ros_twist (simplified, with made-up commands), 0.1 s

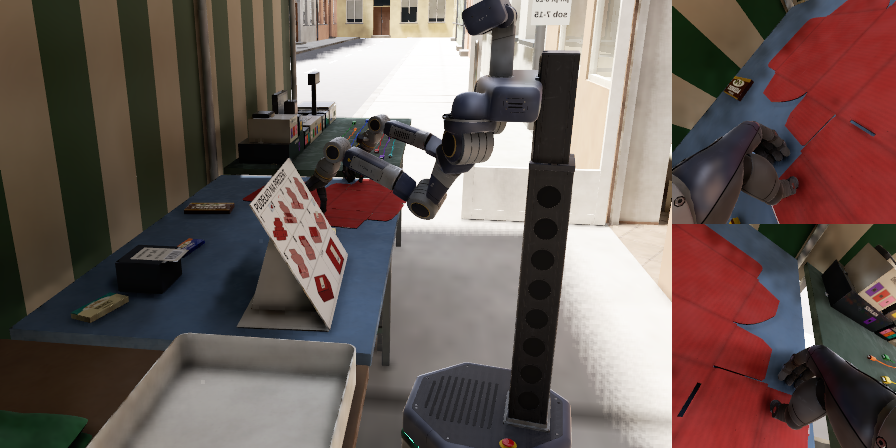R 585 -480 816, -10 2 -100, 97 -21 -10, 30, tips 15 24 124, 21 69 125, 4 70 125, -12 71 122, -28 73 109. L 571 -11 817, -10 1 -100, -98 18 10, 31, tips 15 -23 125, 21 -70 125, 4 -70 125, -12 -71 122, -28 -72 109. Base. Camera -107 1727 1398, 31 -90 -31, -94 -33 -1

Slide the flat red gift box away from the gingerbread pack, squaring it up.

right_twist: {linear: {x: 0.005, y: 0.001, z: -0.003}, angular: {x: 0.00, y: 0.00, z: 0.00}}
right_gripper: {position: 0.031}
right_thumb: {thumb_x: 0.000, thumb_y: 0.000, thumb_z: 0.000}
right_index: {index_x: 0.000, index_y: 0.000, index_z: 0.000}
right_middle: {middle_x: 0.000, middle_y: 0.000, middle_z: 0.000}
right_ring: {ring_x: 0.000, ring_y: 0.000, ring_z: 0.000}
right_little: {little_x: 0.000, little_y: 0.000, little_z: 0.000}
left_twist: {linear: {x: 0.005, y: 0.001, z: -0.004}, angular: {x: 0.00, y: 0.00, z: 0.00}}
left_gripper: {position: 0.031}
left_thumb: {thumb_x: 0.000, thumb_y: 0.000, thumb_z: 0.000}
left_index: {index_x: 0.000, index_y: 0.000, index_z: 0.000}
left_middle: {middle_x: 0.000, middle_y: 0.000, middle_z: 0.000}
left_ring: {ring_x: 0.000, ring_y: 0.000, ring_z: 0.000}
left_little: {little_x: 0.000, little_y: 0.000, little_z: 0.000}
cmd_vel: {linear: {x: -0.017, y: -0.002}, angular: {z: 0.01}}
